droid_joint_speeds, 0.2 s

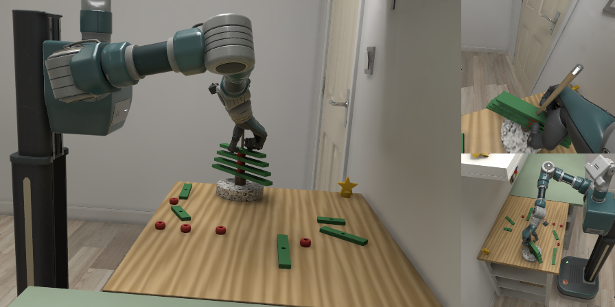R joints 105 13 -111 111 65 -38 76, 418 195 129, -18 19 -96, 72 69 0, 22, tips 17 21 106, 17 73 107, 7 44 73, -10 41 64, -22 40 57. Torso joints 629. Base. Camera 450 -1143 409, -5 98 -21, 100 6 5

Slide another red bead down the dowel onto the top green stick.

[0.15, 0.29, -0.04, -0.02, 0.44, 0.14, -0.52, 0.77, 0.000, 0.000, 0.000, 0.000, 0.000, 0.000, 0.000, 0.000, 0.000, 0.000, 0.000, 0.006, -0.001, 0.000, 0.008, 0.000, 0.000, 0.000, 0.00]
